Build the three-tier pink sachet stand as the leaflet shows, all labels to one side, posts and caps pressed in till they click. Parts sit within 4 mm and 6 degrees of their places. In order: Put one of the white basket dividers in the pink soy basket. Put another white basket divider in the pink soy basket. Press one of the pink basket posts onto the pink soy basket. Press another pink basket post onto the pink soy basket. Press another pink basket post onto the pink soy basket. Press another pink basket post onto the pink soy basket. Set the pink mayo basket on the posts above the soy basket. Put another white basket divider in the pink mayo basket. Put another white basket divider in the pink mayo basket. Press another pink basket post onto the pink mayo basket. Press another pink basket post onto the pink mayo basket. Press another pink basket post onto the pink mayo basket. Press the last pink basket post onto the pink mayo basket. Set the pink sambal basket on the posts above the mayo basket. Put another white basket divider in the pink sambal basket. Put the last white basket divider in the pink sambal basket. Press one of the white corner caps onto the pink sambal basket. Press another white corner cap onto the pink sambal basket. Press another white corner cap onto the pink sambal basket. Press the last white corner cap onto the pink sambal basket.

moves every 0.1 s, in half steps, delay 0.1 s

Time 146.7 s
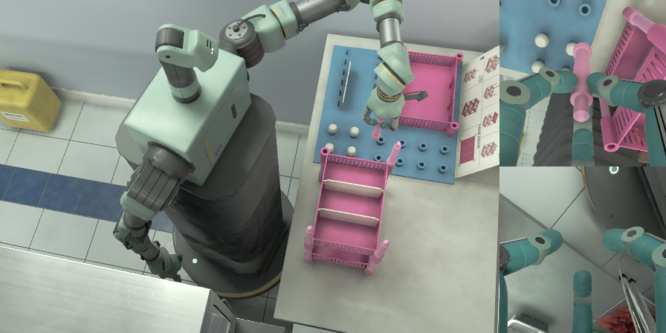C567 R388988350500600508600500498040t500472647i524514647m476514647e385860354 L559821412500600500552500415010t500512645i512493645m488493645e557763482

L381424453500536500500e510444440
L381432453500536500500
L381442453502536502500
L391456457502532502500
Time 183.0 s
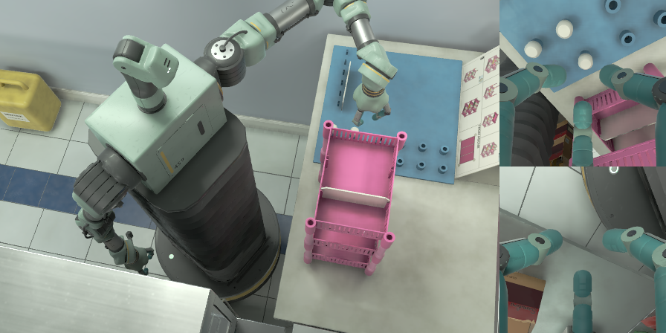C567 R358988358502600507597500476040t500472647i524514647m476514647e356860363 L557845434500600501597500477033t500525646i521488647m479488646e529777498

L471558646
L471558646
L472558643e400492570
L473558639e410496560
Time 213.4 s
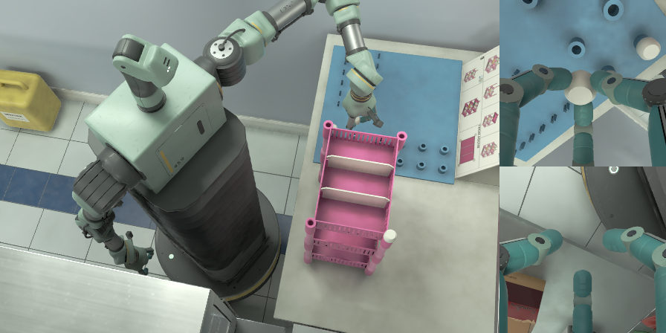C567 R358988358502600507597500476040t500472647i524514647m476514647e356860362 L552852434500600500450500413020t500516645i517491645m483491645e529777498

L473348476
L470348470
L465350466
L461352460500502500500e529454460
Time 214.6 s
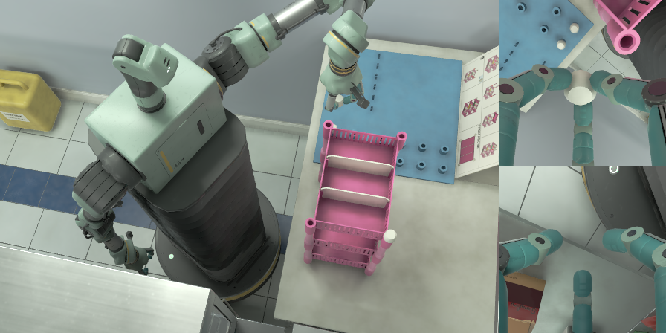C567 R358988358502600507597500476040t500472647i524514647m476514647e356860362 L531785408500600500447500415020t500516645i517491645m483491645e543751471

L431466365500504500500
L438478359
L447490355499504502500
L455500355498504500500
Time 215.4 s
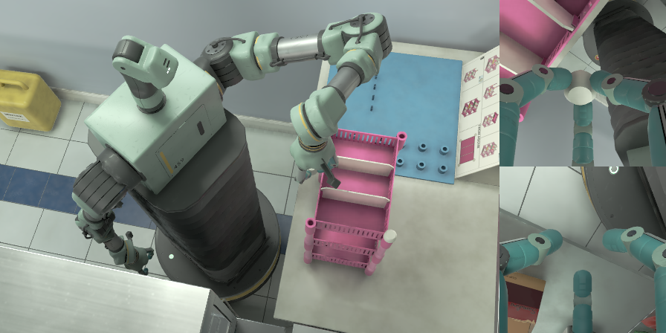C567 R358988358502600507597500476040t500472647i524514647m476514647e356860362 L512779355500600501443501418020t500516645i517491645m483490645e543739411

L495520388498504499500
L497516416
L501510454
hold
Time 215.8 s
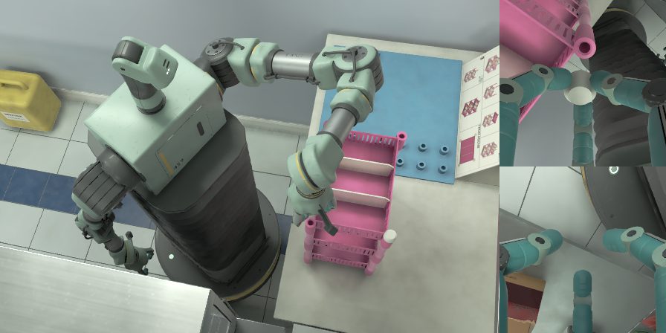C567 R358988358502600508597500476040t500472647i524514647m476514647e356860362 L511783337500600501442501419020t500516645i517491645m483490645e538739399

L502500500
hold
hold
hold
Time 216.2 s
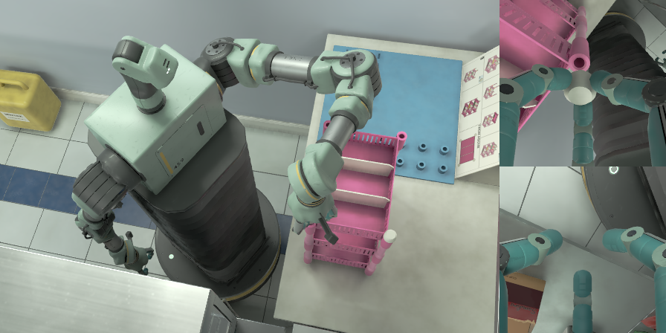C567 R358988358502600507597500476040t500472647i524514647m476514647e356860362 L511784334500600500441500419020t500516645i517491645m483490645e537740397

hold
L499496504
L500496506t500473482m538518469
hold
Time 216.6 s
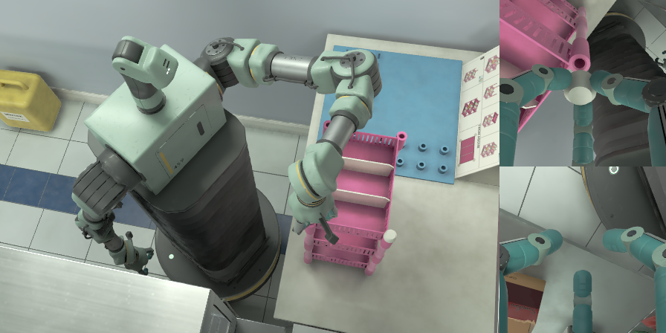C567 R358988358502600508597500476040t500472647i524514647m476514647e356860362 L511784334500600500441500419020t500516645i517491645m483490645e538740397

L499498504
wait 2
L499500502
L499504502502500500500
L499510502
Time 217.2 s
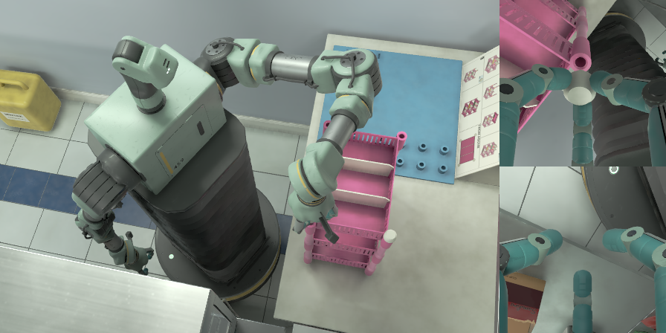C567 R358988358502600507597500476040t500472647i524514647m476514647e356860362 L511784335500600500441500419020t500515644i517491645m483490645e538740398

L499512502
L498512500501500498500
L500512500
L499512502
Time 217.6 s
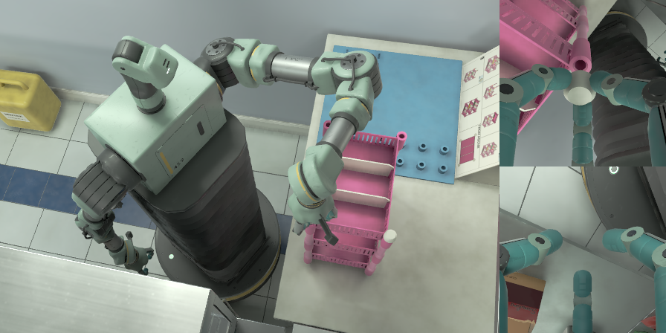C567 R358988358502600507597500476040t500472647i524514647m476514647e356860362 L511786334501600501442501419020t500515644i517491645m483490645e538741397

L499512502
L499512502
L499512502
L499512504
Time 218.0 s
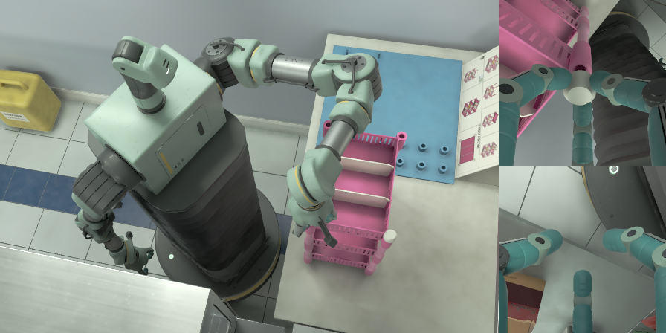C567 R358988358502600508597500476040t500472647i524514647m476514647e356860362 L511788334501600502441502419020t500515644i517491645m483490645e538742396

L499510504
L500510502
L500512502
L499512502
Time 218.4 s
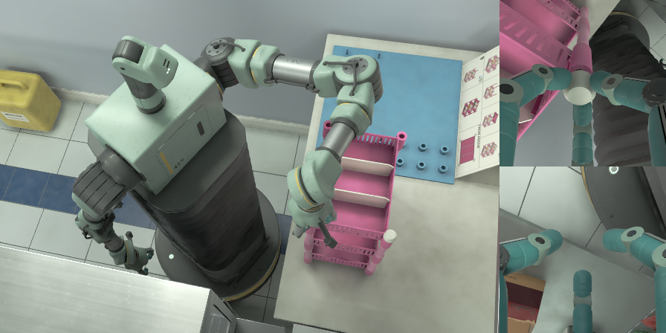C567 R358988358502600507597500476040t500472647i524514647m476514647e356860362 L511791334501600502442502419020t500515644i517491645m483490645e539744396

L499512502
L499512502
L499512502
L499512504
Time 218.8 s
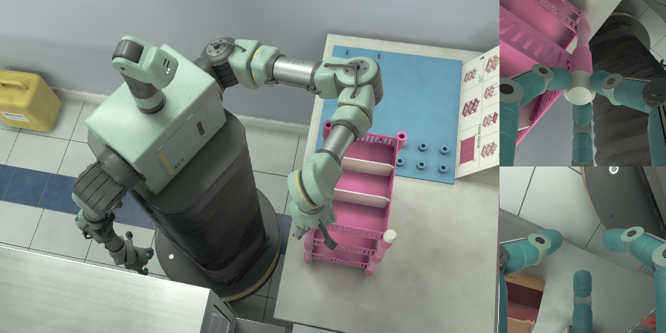C567 R358988358502600508597500476040t500472647i524514647m476514647e356860362 L511793334501600502441502419020t500515644i517491645m483490645e540746396

L499516504502500500500
L499520504
L500522502
L500498502500500500500m536521470
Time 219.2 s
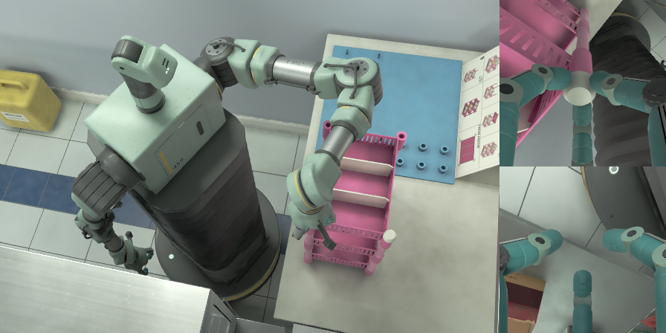C567 R358988358502600507597500476040t500472647i524514647m476514647e356860362 L511794334502600502442502419020t500515644i517490645m484490645e540746396

hold
hold
hold
hold
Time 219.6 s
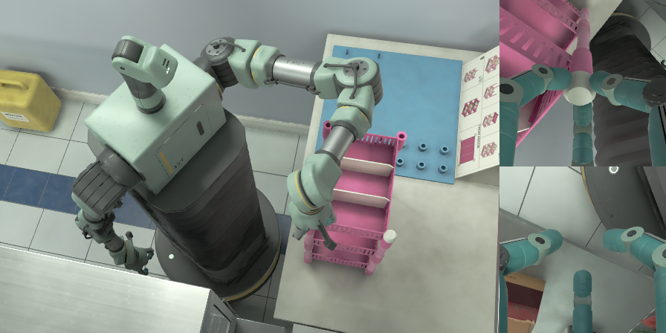C567 R358988358502600508597500476040t500472647i524514647m476514647e356860362 L511794334502600502441502419020t500515644i517491645m483490645e539746396

hold
Lt500485492i479512488m521512488
L499498504t500501500i499500500m501500500
Lt500501500i501499500m499499500
L499494502t500502500i502499500m498499500
L499476502t500503500i502499500m498499500
L500456506t500509500i506496500m494496500
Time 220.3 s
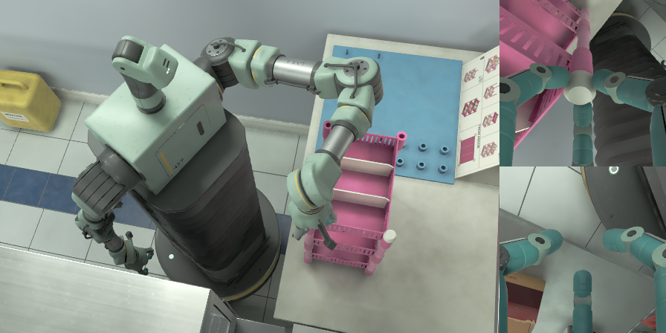C567 R358988358502600508597500476040t500472647i524514647m476514647e356860362 L511794334502600502442502419025t500518645i519489646m481489646e539745396

L503444520500496500500t500518501i514492500m486492500
L508446541500494500500t500517502i513492501m487492501
L518454578500488502500t500512501
L526462611500482502500
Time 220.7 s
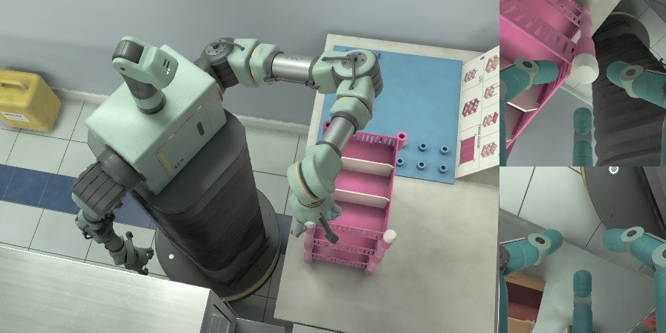C567 R358988358502600508597500476040t500472647i524514647m476514647e356860362 L512785338502600502443502418057t500536646i532482646m468481646e539739402

L533470638500478502500t500502500i502499500m498499500
L536476652500476500500
L537484656500476500500
L535490654500476500500e521520649
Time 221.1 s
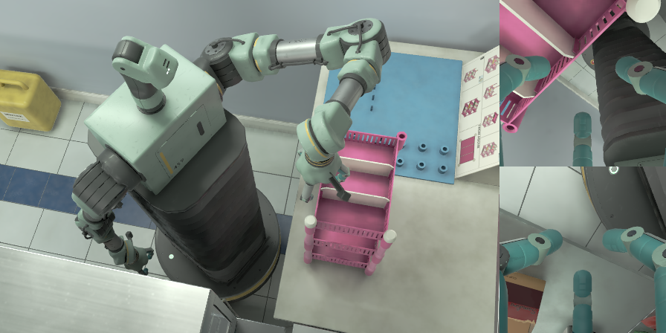C567 R358988358502600507597500476040t500472647i524514647m476514647e356860362 L518780361501600501455502411063t500540646i534480647m466480647e546739426

L535496654500474502500
L534502652500474500500
L534510652500474500500
L534520650500476500500
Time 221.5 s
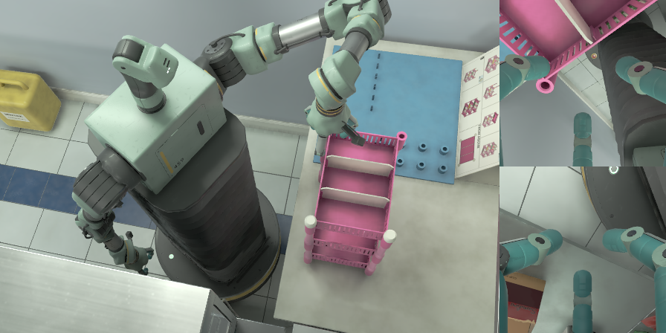C567 R358988358502600507597500476040t500472647i524514647m476514647e356860362 L524780385500600501467501406063t500540646i535480647m465480647e547742447

L533534646500476502500
L531552639502478501500
L525580615502482500500
L518604586502486500500
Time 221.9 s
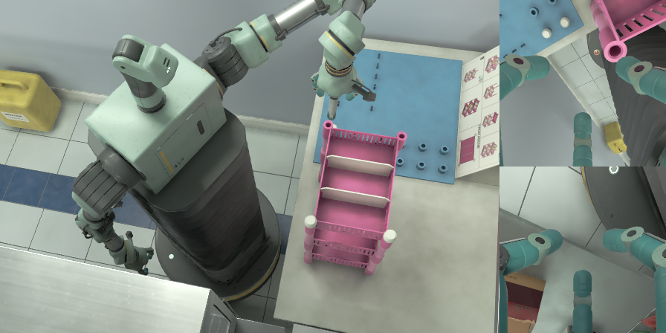C567 R358988358502600507597500476040t500472647i524514647m476514647e356860362 L530785411499600500481500402063t500540646i535480647m465480647e542752475

L509628551
L502642524
L496650507
L494652501
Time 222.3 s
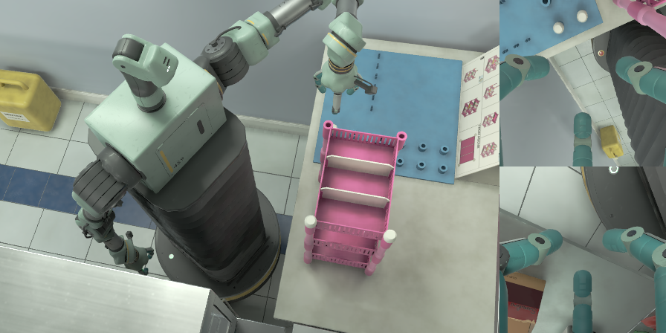C567 R358988359502600507597500476040t500472647i524514647m476514647e356860362 L533807423499600501487501401064t500540646i535480647m465480647e536766489

L494652501
L496652501
L496652501
L496652501
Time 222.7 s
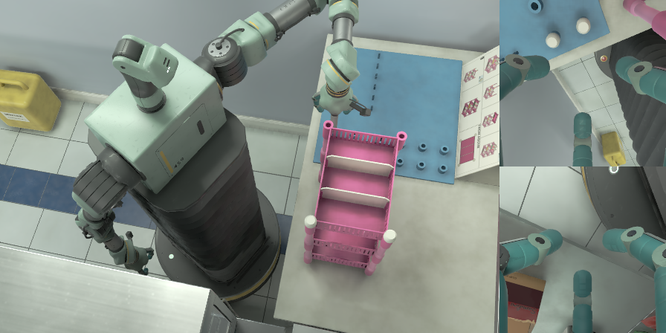C567 R358988358502600507597500476040t500472647i524514647m476514647e356860362 L533837423499600501487501401064t500540646i535480647m465480647e535776492

L496648501e515530480
L496640499
L496616499
L496586501
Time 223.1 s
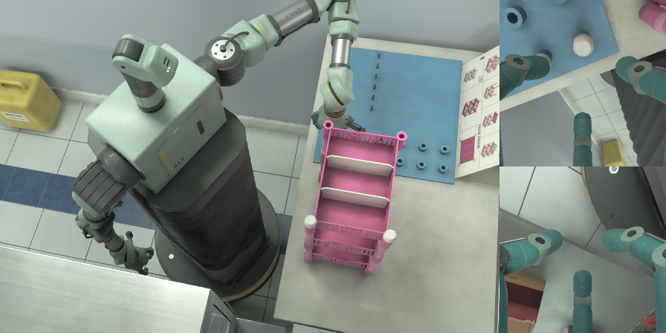C567 R358988358502600507597500476040t500472647i524514647m476514647e356860362 L533864423499600501487501401064t500540646i535480647m465480647e538781487

L496550501
hold
hold
hold
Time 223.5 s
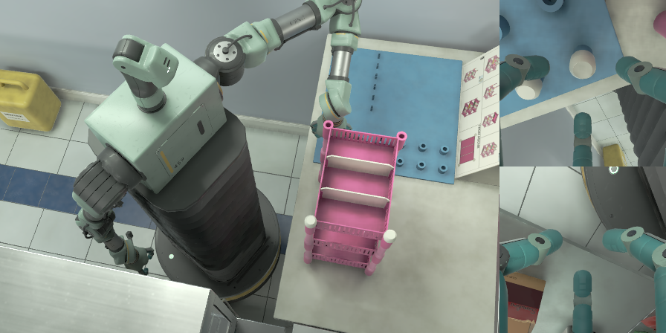C567 R358988358502600507597500476040t500472647i524514647m476514647e356860362 L533873423499600501487501401064t500540646i535480647m465480647e539783485

hold
hold
hold
L497496497
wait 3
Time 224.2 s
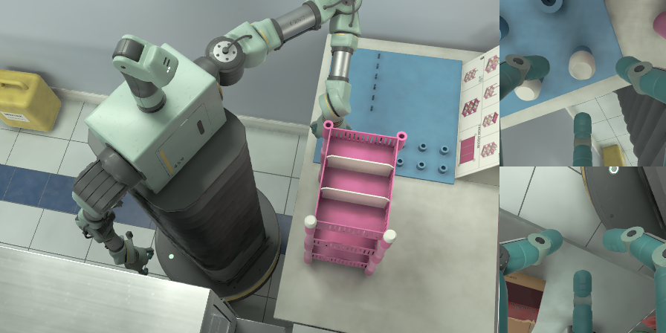C567 R358988358502600507597500476040t500472647i524514647m476514647e356860362 L533873423499600501487501401064t500540646i535480647m465480647e539784485

hold
L500514498498500499500t500492500i492504500m507504500
L501532496t500488500i489506500m510506500
L500542498t500488500i489506500m510506500
L498538499t500488500i489506500m510506500
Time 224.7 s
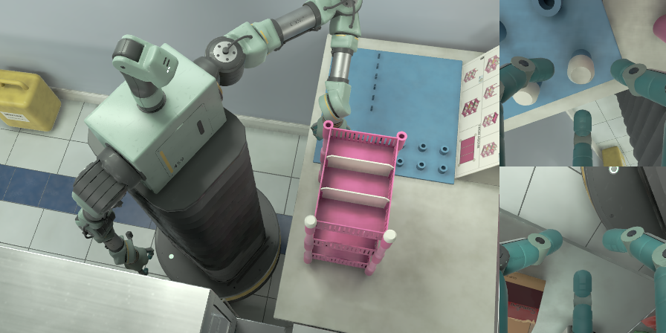C567 R358988358502600507597500476040t500472647i524514647m476514647e356860362 L533876422500600500487500401046t500530646i527484647m472484647e540785484

L498526500t500488500i489506500m511506500
L498514499t500490500i490506500m511506500
Lt500492497i489506495m511506495
L496500501t500484491i477513485m522513486
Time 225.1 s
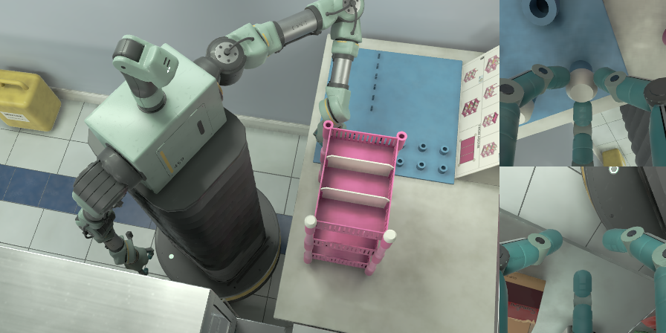C567 R358988358502600507597500476040t500472647i524514647m476514647e356860362 L533881422500600500487500401024t500518647i517490648m482489648e540787482

Lt500475484i468519474m532519475
Li467518474m532518475
Lt500473482i465520470m535520471
L498494500t500472482i464520469m536520470
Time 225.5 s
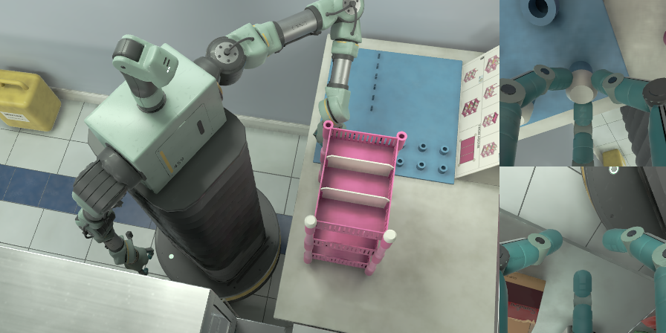C567 R358988358502600507597500476040t500472647i524514647m476514647e356860362 L533881422500600500487500401020t500517645i516491646m483490646e540787482

L498476500
L498450500m537520469
L506418500500496498500
L515392502500492500500
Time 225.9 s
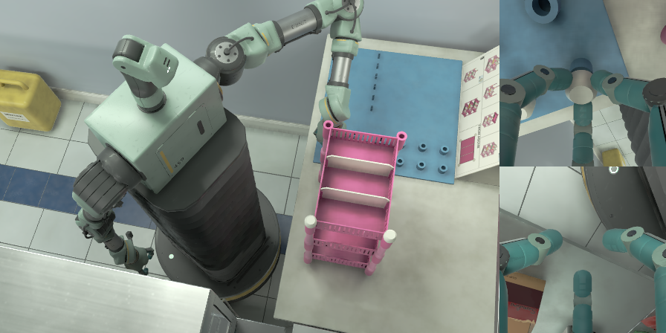C567 R358988358502600507597500476040t500472647i524514647m476514647e356860362 L533878422500600500487500401020t500516645i516491646m483490646e539786484

L533374508500486500500
L549368513500482500500
L563370513502476500500
L571374511502470500500
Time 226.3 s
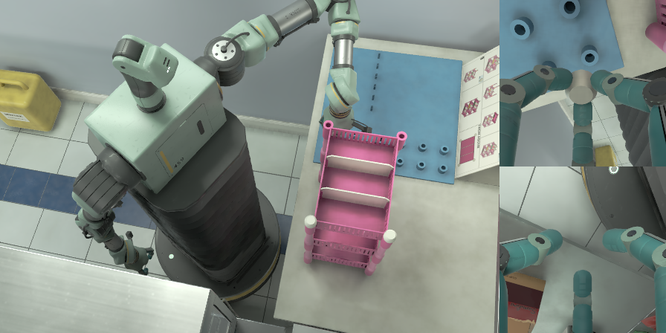C567 R358988358502600507597500476040t500472647i524514647m476514647e356860362 L540855424501600499496499400020t500516645i516491646m483490646e534778492

L578374505502464501500
L578374499500462502500
L578374489500460500500e518466473
L574374481502456500500
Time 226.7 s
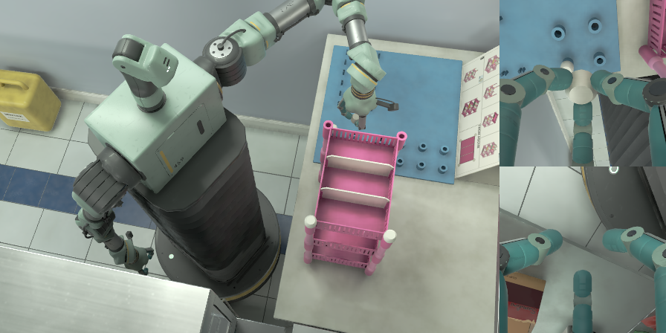C567 R358988358502600507597500476040t500472647i524514647m476514647e356860362 L552836425500600500515500401020t500516645i516491646m483490646e534775492

L568374468502454500500
L561376456502452500500
L551376442502452500500
L542378430502450500500
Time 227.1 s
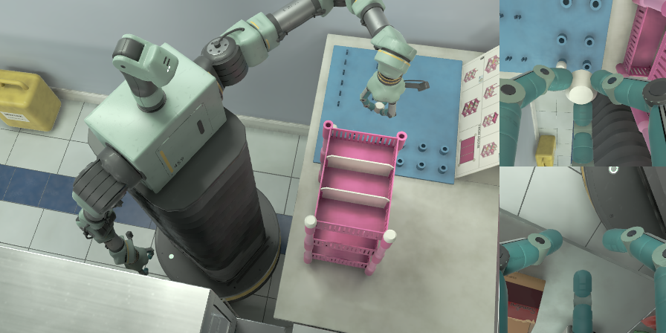C567 R358988358502600507597500476040t500472647i524514647m476514647e357860362 L566812419500600500544500410020t500516645i516491646m483490646e541765481

L528382417500450500500
L518388407500450498500
L506402400500454498500
L497420398501458498500
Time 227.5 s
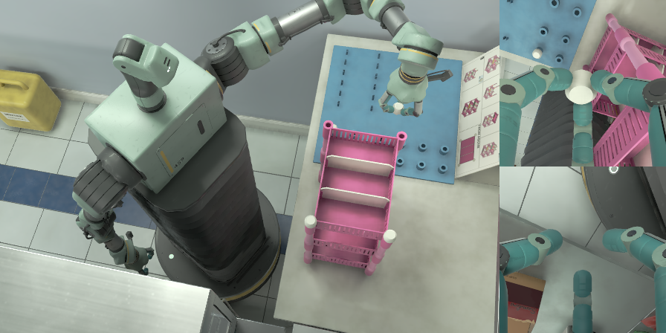C567 R358988358502600507597500476040t500472647i524514647m476514647e357860362 L572792404499600500569501428020t500516645i516491646m483490646e547754463

L492448411502466500500
L491468432500474500500
L492486461
hold
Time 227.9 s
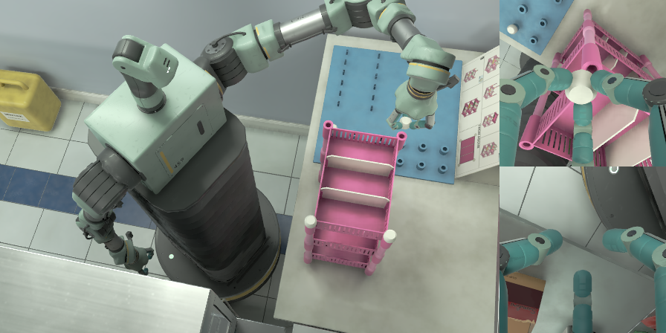C567 R358988358502600507597500476040t500472647i524514647m476514647e357860362 L571784390499600501582501443020t500516645i516491646m483490646e549749450

L498498499500498498500
hold
hold
hold
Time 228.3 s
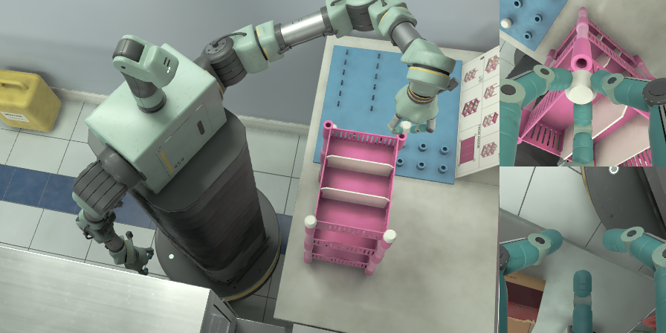C567 R358988358502600507597500476040t500472647i524514647m476514647e357860362 L571783389500600500583500444020t500516645i516491646m483490646e549749450

L496502499
L496506499
L496510501
L496510501500500502500
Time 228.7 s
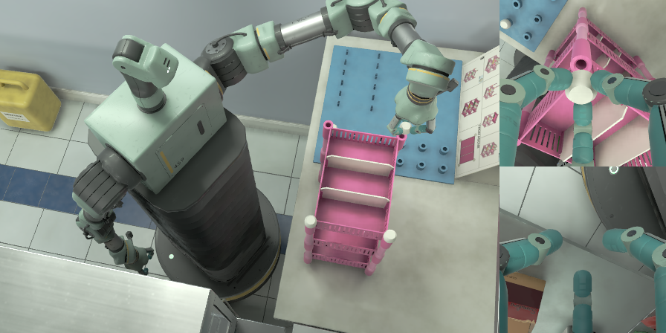C567 R358988358502600507597500476040t500472647i524514647m476514647e357860362 L571785388500600501583500444020t500516645i516491646m483490646e549750450

L496510501
L496510501
L496510501498500500500
L496512501
